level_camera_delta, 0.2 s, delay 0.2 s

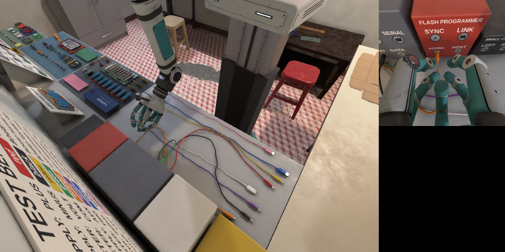R -219 589 438, -53 62 -59, -10 64 76, 25, tips 0 -29 146, 28 -9 147, 7 10 146, 12 -17 93, -11 -3 146. Base. Camera 669, -2 80 60, 100 3 0

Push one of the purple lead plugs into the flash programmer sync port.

R503496515502528499501t500500500i500500500m499500500r500500500l500500500
